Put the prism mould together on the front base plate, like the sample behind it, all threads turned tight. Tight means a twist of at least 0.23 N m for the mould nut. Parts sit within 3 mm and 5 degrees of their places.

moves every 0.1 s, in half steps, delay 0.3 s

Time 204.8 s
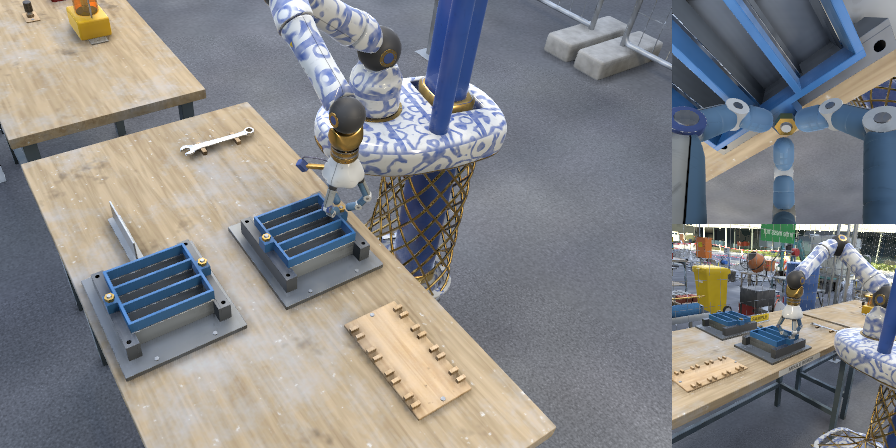C543 R517737517500600500557500582021t500481633i517509633m484509633e483637580

Rt500504500i500499500m501500500
Rt500504500i500500499
Rt500503497i493496495m507497495
Rt500509492i484491488m516491487
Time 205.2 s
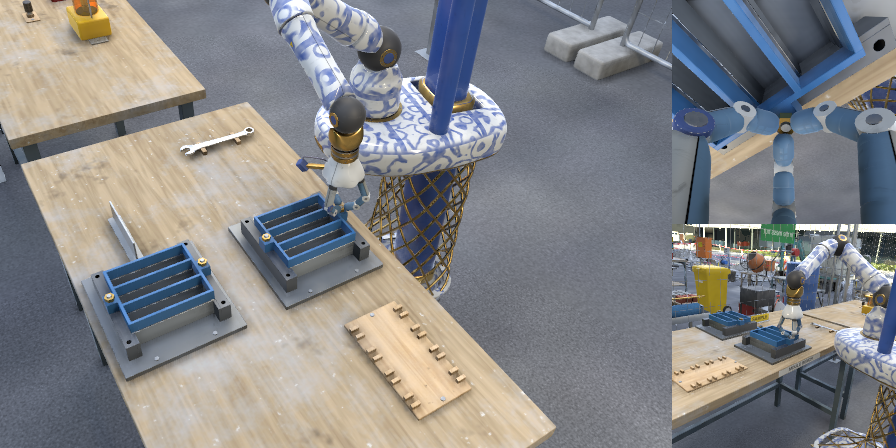C543 R517737517500600500557500582011t500487633i513507633m488507634e483636580

Rt500515486i477487479m523486478
Rt500517485i475487477m525486476
R500500500500516500500
R500500500500546500500
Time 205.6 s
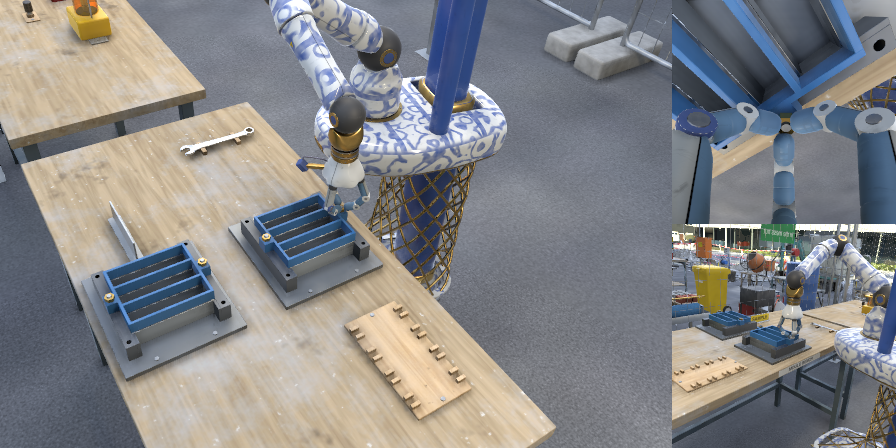C543 R517737517500600500557500582011t500488633i513507633m488507633e483636580

R500500500500576500500
R500500500500596500500
R501502498502608501500
R501502498502612501500e536474491
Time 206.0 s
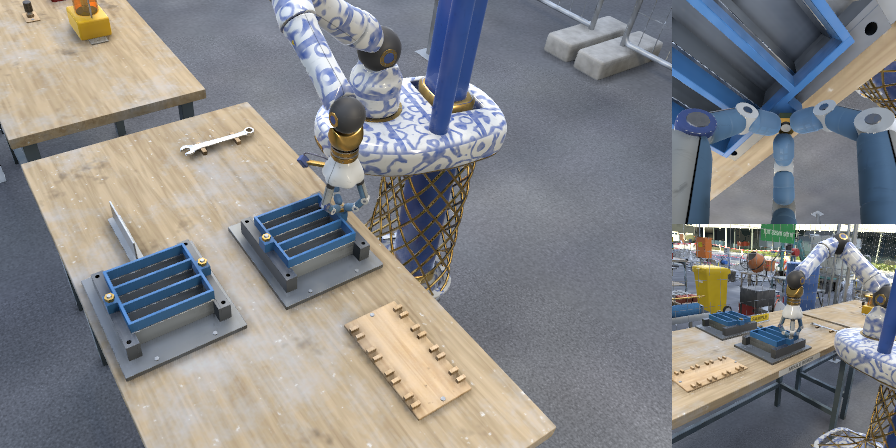C543 R517737517500600500575500566011t500488633i513507633m488507633e485635580

R502502497502612501500
R502502497500612500500
R501502496500612500500
R501502496502612501500
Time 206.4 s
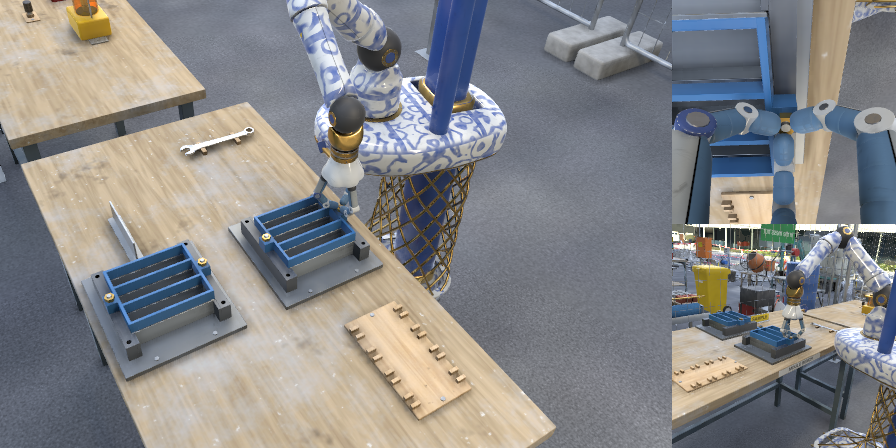C543 R517737517500600500600500490011t500488633i513507633m488507633e492628579

R499502494502612501500
R499502494502612501500e531486490
R499502494502612501500m524487478
R499502494500612500500
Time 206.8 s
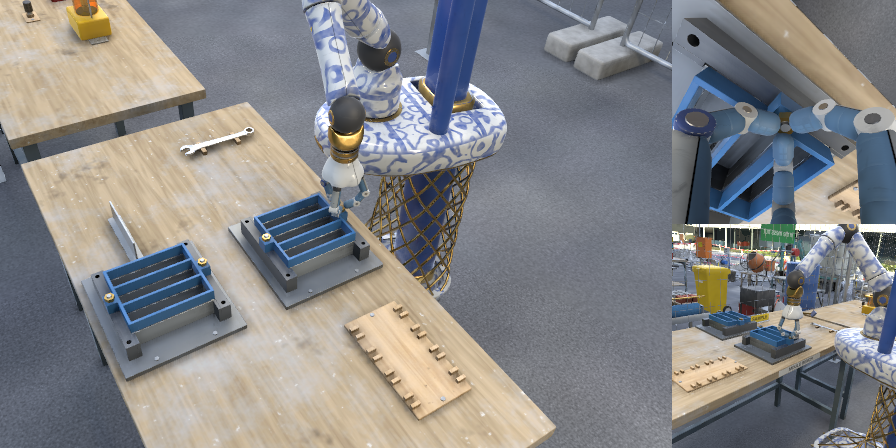C543 R517737518500600500557500418011t500488633i513506633m488506633e501622578

R498502496499610502500
R498504496502610501500
R496504495502612501500
R496504495502614501500t500519484i475489478
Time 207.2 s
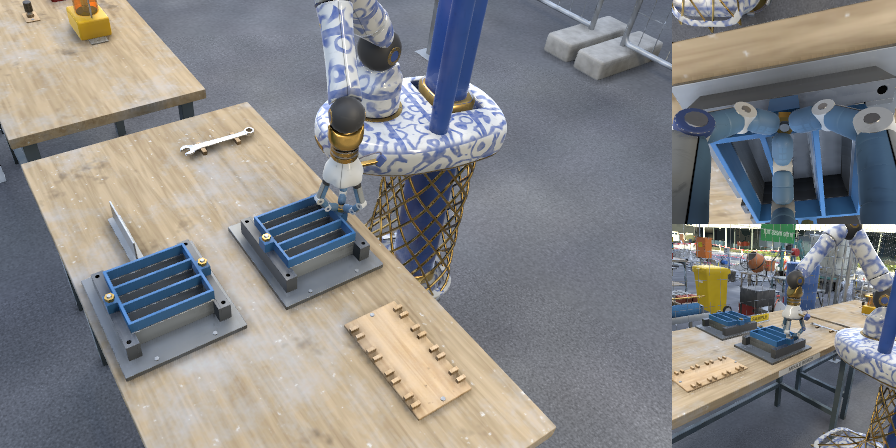C543 R517737517500600500475500403011t500487633i513506633m488506633e509619576

R497504498502612501500
R497504498500612503500e525496493
R497504498500610503500
R497504498502612501500
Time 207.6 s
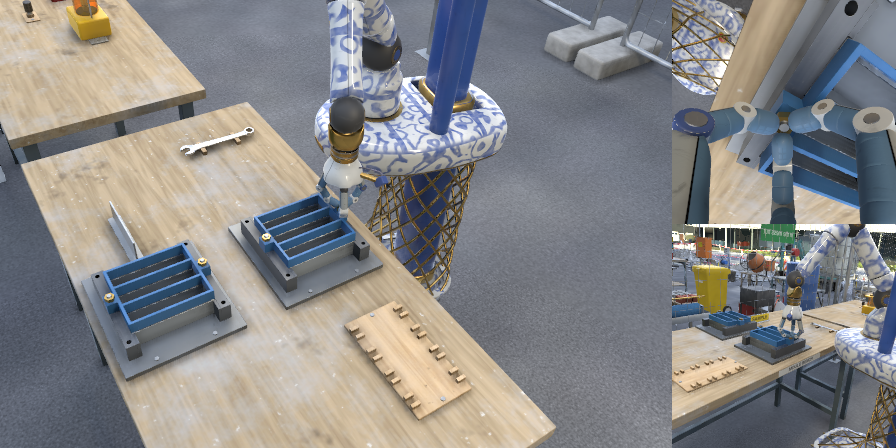C543 R517737517500600501410501456011t500487633i513506633m488505633e517617574

R497504498502604501500
R496504499502588501500
R496504499500572500500
R497504500502564501500
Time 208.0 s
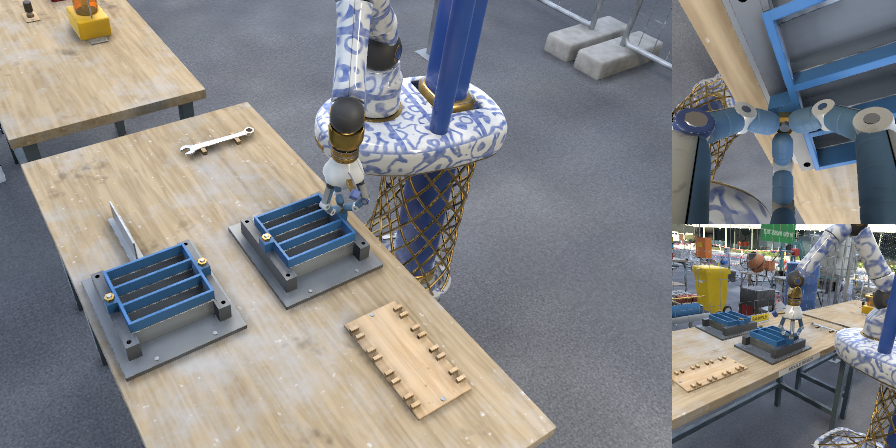C543 R517737517500600500407500537011t500487633i513506633m488506633e523616573

R497504500502556501500
R497504500502548501500
R497504500500534500500
hold
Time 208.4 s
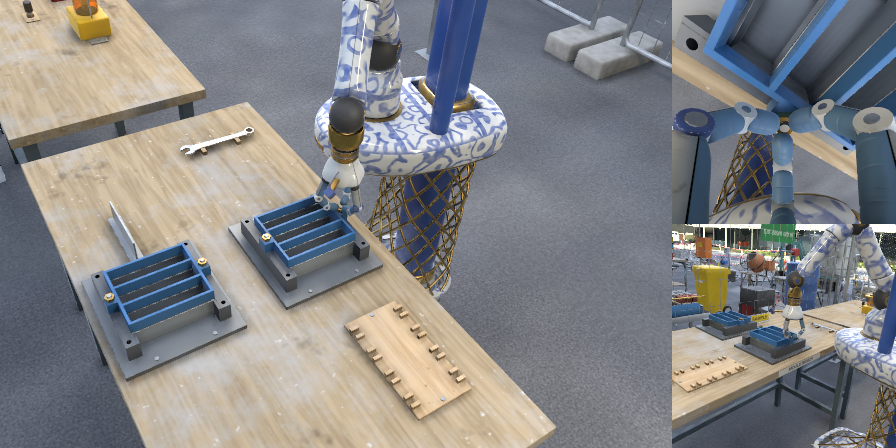C543 R517737517500600500440500580011t500487633i513506633m488506633e527615572

hold
R497504500502526501500
R497504500502552501500
R499504502502560501500
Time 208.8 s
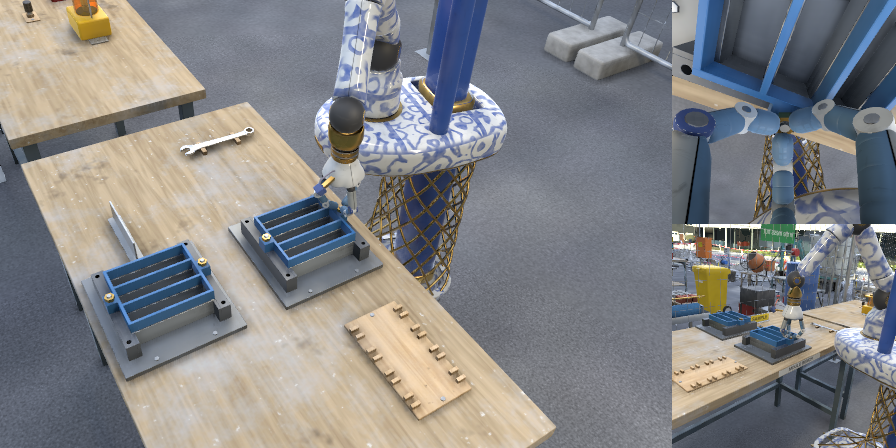C543 R517737517500600499458501591011t500487633i513506633m488506633e529615572

R499504502502556501500t500519483i475490478
R499504502501536498500e515502493
hold
hold
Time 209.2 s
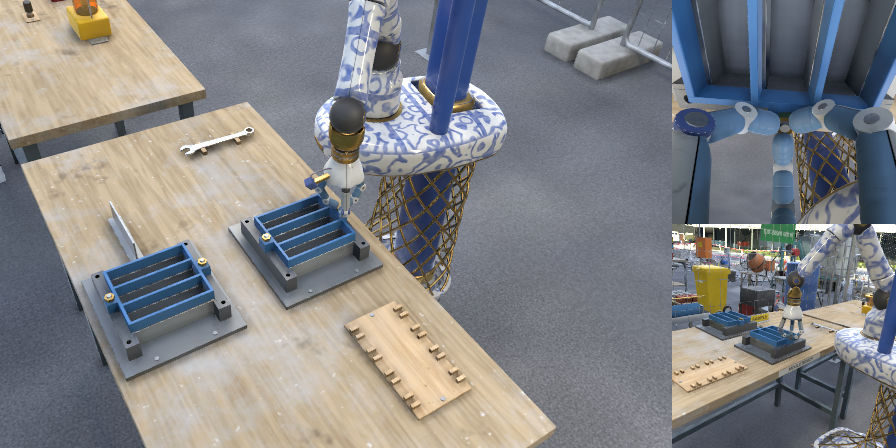C543 R517737517500600500493500600011t500487633i513506633m488506633e532615571

hold
R499504502502510501500
R499504502502518501500e517502493
R499504502500514500500
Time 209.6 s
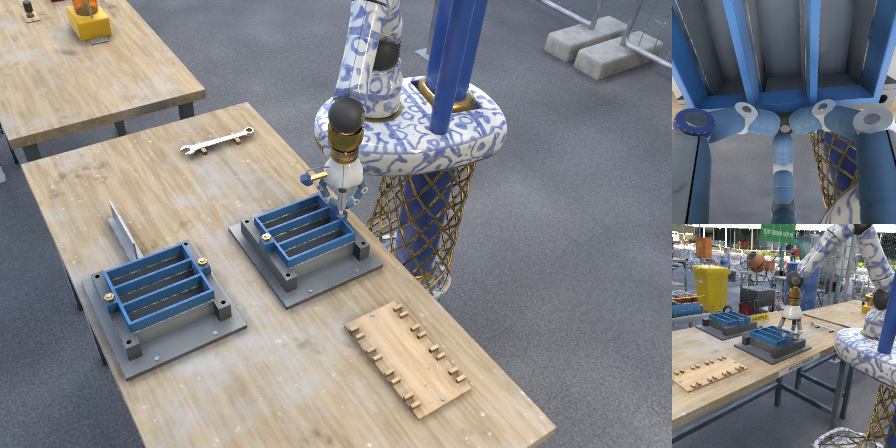C543 R517737517500600500504500600011t500487633i513506633m488506634e533615571

hold
hold
Rt500515488i480491485m519490484
Rt500505497i492497496m507496496
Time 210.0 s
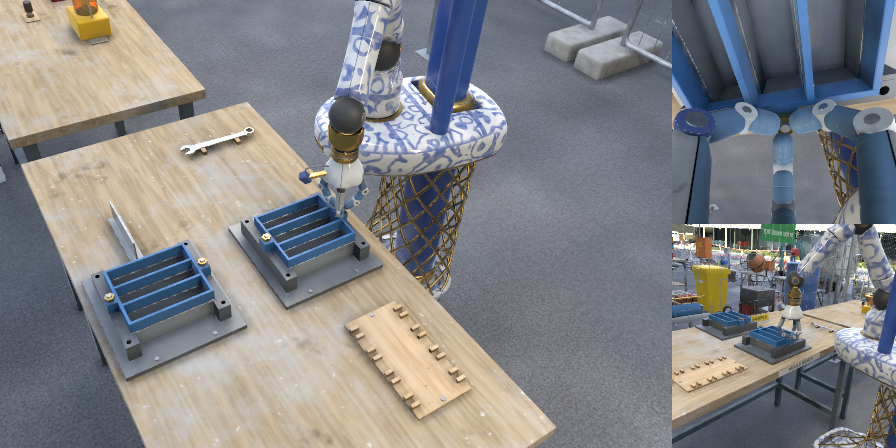C543 R517737517500600499514500599011t500488633i513506633m488506634e536615570

Rt500499500i500500501m500500501
Rt500498500i501501500m499501500
Rt500498500i502501500m498501500
Rt500497500i503502500m497502500
Rt500495500i505503500m494504500
Ri503502500
Rm498502499
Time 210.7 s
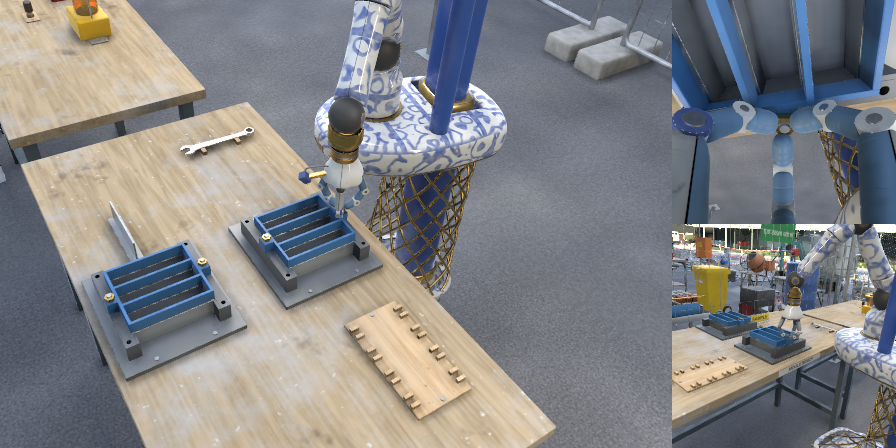C543 R517737517500600500514500599014t500486633i514507633m487506633e536615570

Ri500501499
hold
Rm501500500
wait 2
R500500500500468500500e507502497
R501500498500434500500
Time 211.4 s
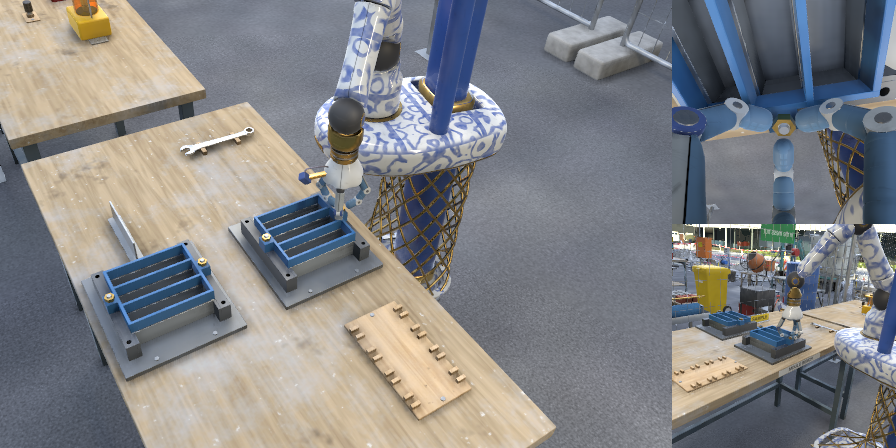C543 R517737517500600500514500599023t500481633i517510632m483510633e536615570

R501500498500412500500
R497498500498398499500
R497498500498390499500
R500500500498388499500
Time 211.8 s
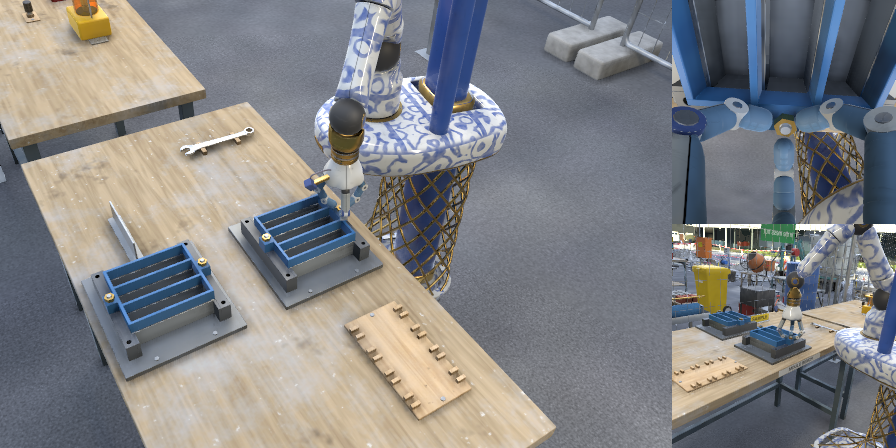C543 R517738517500600500481500598023t500481633i517510632m483510633e536615570

R500500500498388499500
R500500500498390499500
R500498500498390499500
R500498500500388500500
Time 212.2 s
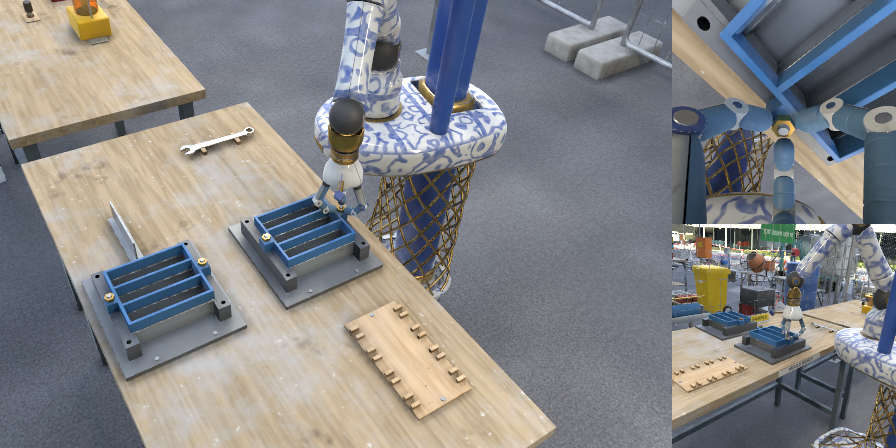C543 R517737517500600500414500551023t500481633i517510632m483510633e530615571

R500500500501390498500
R500500500500390497500
R500500500498390499500
R500500500498392499500
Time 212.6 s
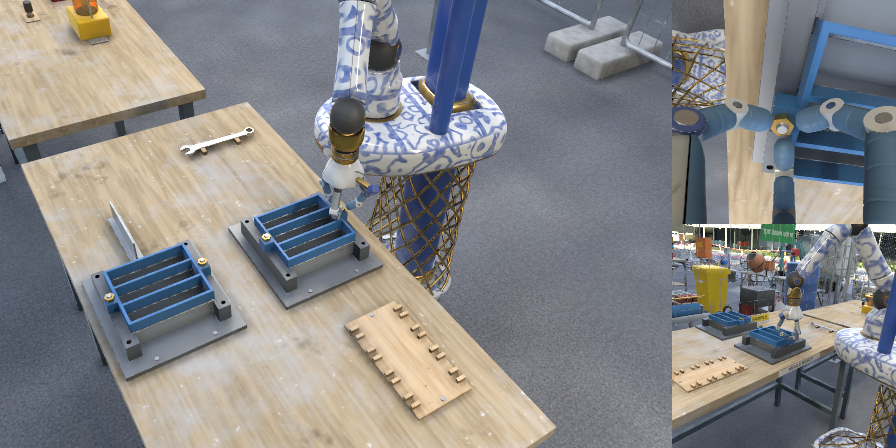C543 R517737517499600500405499468023t500481633i517510632m483510633e525615573

R500498500498404499500
R498498499500424500500
R500500500500458500500
R500500500500486500500
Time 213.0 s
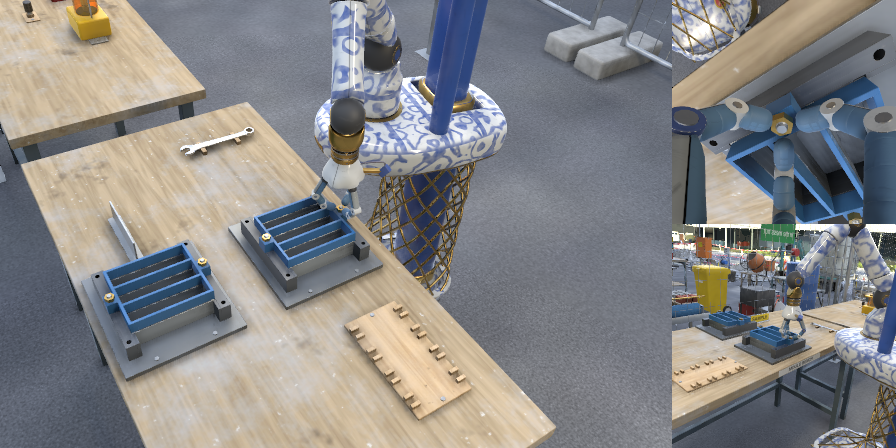C543 R517737517500600500459500409023t500481633i517510632m483510633e519616574

hold
hold
Rt500503499i498499500m503499500
Rt500505499i496498500m504497500
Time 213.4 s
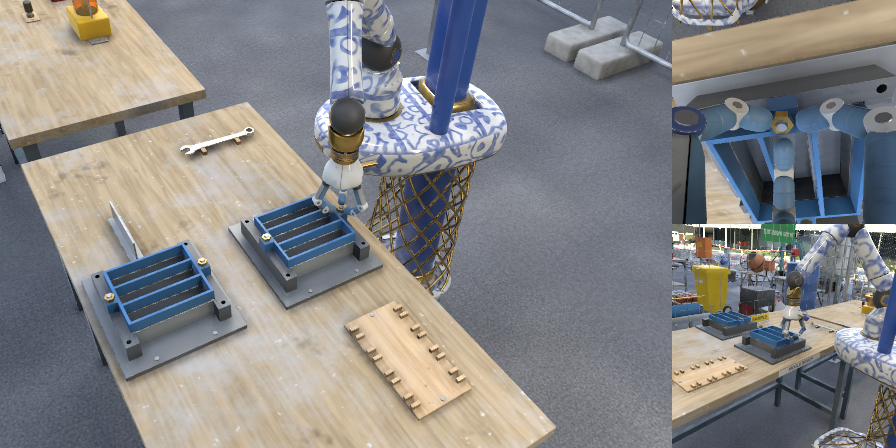C543 R517737517500600500486500401023t500481633i517510632m483510633e516617574

Rt500505500m504497500
Rt500504500i496498500m504497500
Rt500499500i496497500m505498500
Ri496497500m505498500
Ri496497500m505497500
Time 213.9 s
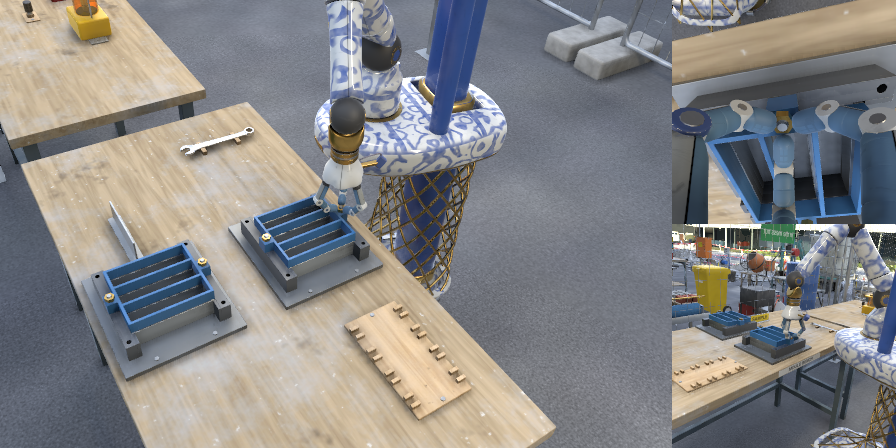C543 R517737517500600500485500401015t500485633i513508632m487507633e516617574

Rt500504498i496498497m504498497
Rt500511493i487493489m513493488
Rt500517488i479489480m520489479
R502502501500502500500t500519486i477487477m523487476
R500502500500512500500
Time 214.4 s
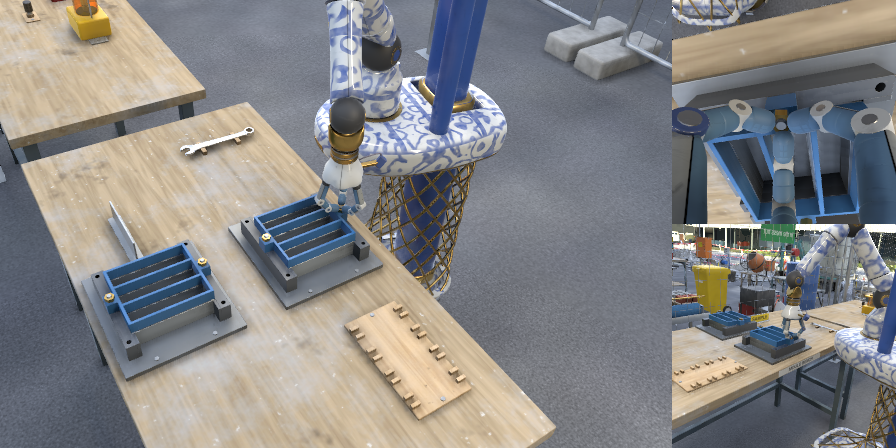C543 R517737517500600500485500401011t500484633i511506633m490506633e516617574

R500502500500524500500
R500502500500530500500
R500502500500528500500
R500502500500518500500
hold
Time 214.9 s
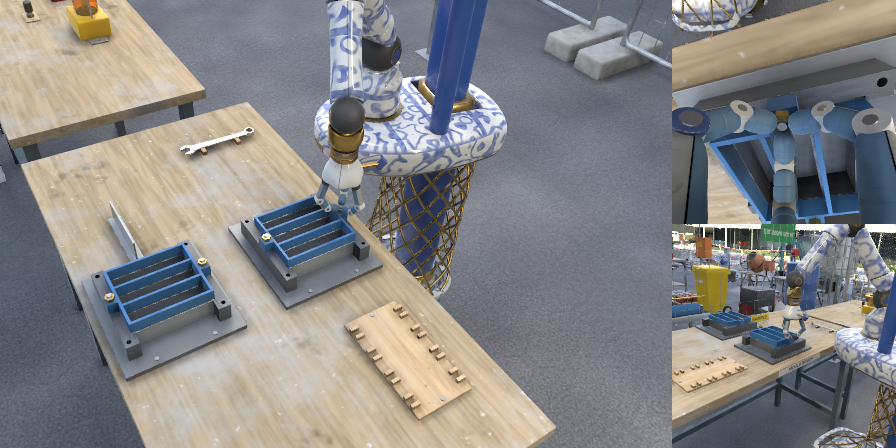C543 R517737517500600500476500403011t500484633i512506633m490506633e517617574

hold
R500502500500522500500
R500502500500540500500
R501502498500530500500
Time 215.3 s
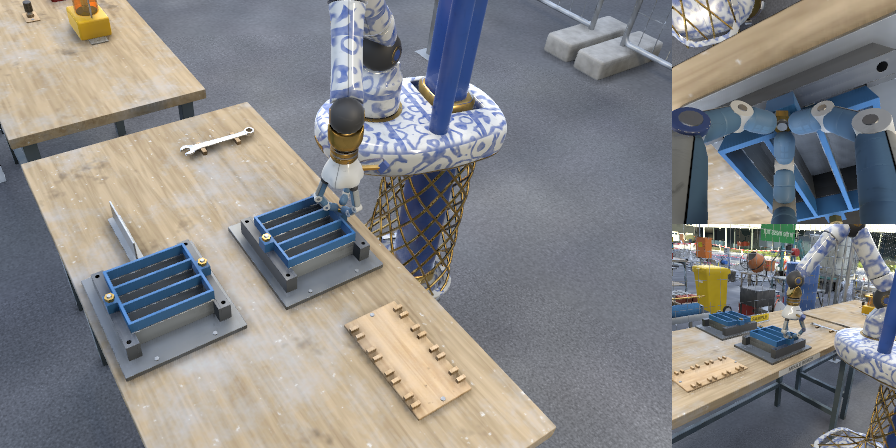C543 R517737517500600500464500407011t500484633i512506633m490506633e518617574

R503502500500512500500
hold
hold
R501502498500514500500
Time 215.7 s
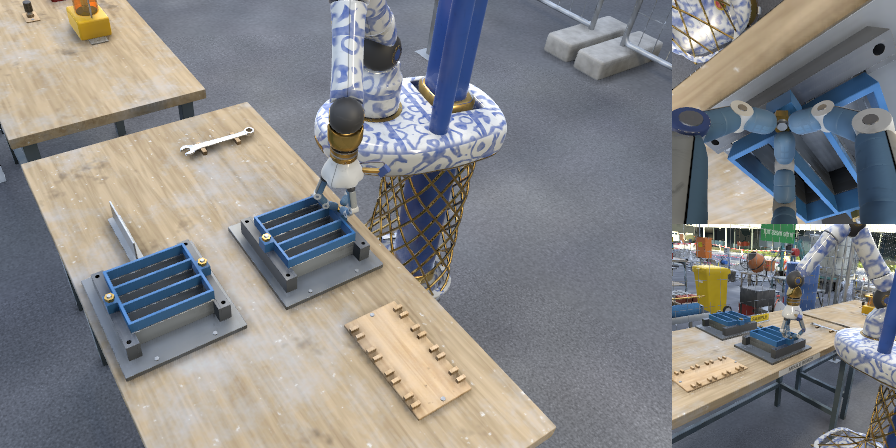C543 R517737517500600500448500415011t500484633i512506633m490506633e519616574

R501502498500524500500
R501502498500518500500
hold
hold
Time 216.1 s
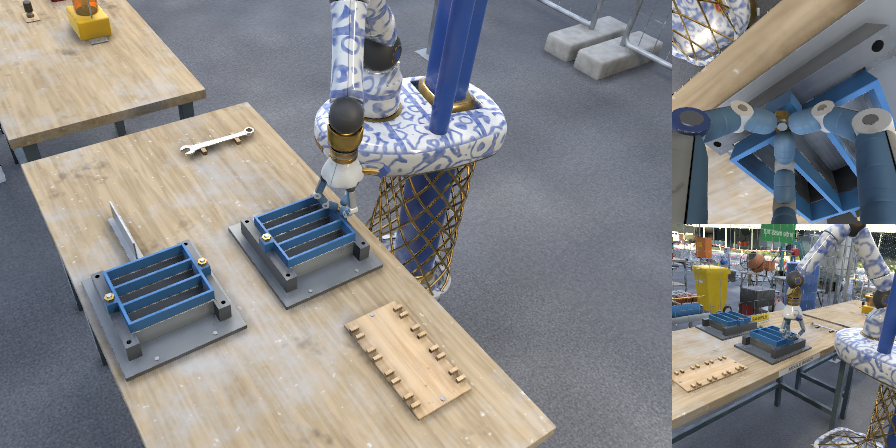C543 R517737517500600500444500417011t500484633i512506633m490506633e520616574

R501502498500514500500
R501502498500522500500
R501502498500516500500
hold
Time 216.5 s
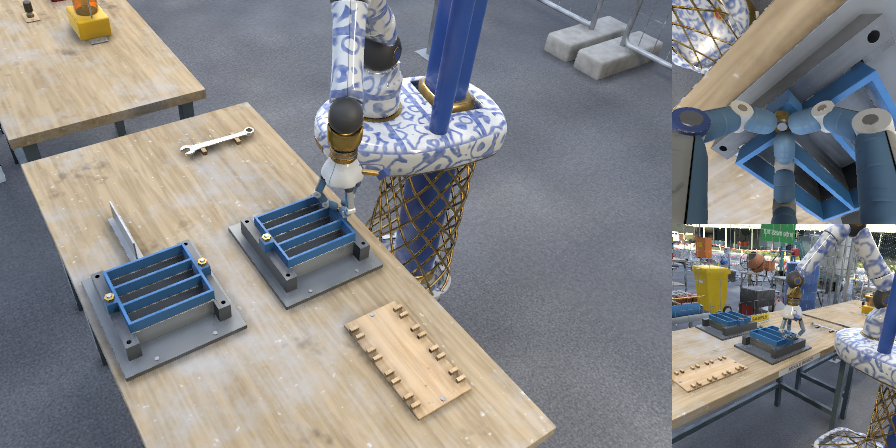C543 R517737517500600500438500421011t500485633i512506633m490506633e520616574

hold
Rt500514490i481490484m518489484
Rt500505497i493496495m507496495
Rt500499500i501500500m500501500
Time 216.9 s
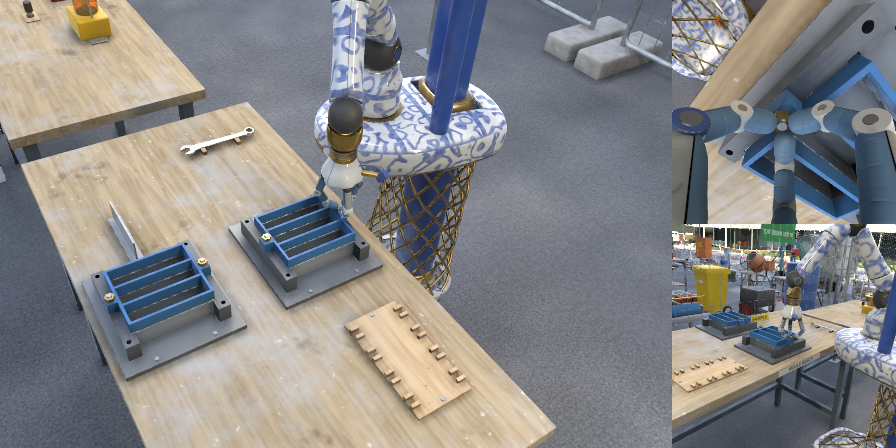C543 R517737517500600500431500428011t500484633i512506633m490506633e521616574

Rt500498500i501501500m499501500
Rt500498500i502501500m498501500
Rt500497500i503502500m497502500
Rt500495500i506504500m493504500
Rt500494500i507504500m490506500
